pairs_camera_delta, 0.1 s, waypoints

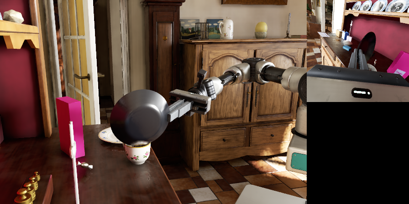R 41 39 770, -53 29 -79, -84 -23 48, 7. Camera 372, -1 -97 -24

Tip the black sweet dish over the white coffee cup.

position x=+0 y=-1 z=+1 rotation rx=-1.0 ry=+0.0 rz=+0.2 grip=-6
